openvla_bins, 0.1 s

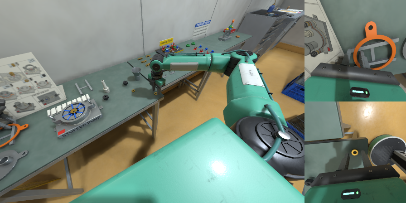R 26 -72 699, 0 64 77, 67 57 -47, 38. L -768 121 546, 0 64 77, 18 76 -63, 28. Base. Camera 522, 0 -64 -77

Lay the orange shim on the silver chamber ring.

128 128 128 128 128 128 88 128 128 128 128 128 128 0 128 128 128
